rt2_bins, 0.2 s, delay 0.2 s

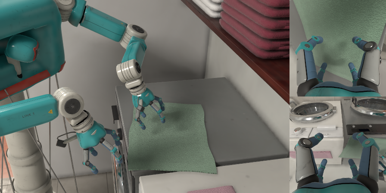R 535 -51 981, 30 28 -91, -2 96 29, 94, tips 0 -53 123, 54 0 123, 0 54 123, -54 0 123. L 494 258 927, 34 23 -91, -14 -95 -29, 94, tips 0 54 123, 54 0 123, 0 -54 123, -54 0 123. Camera 1036 -570 1619, -49 70 -52, 82 58 0

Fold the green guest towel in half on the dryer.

0 136 162 119 138 117 123 65 128 128 128 128 128 128 128 128 128 128 128 128 112 153 127 130 125 128 64 128 128 128 128 128 128 128 128 128 128 128 128
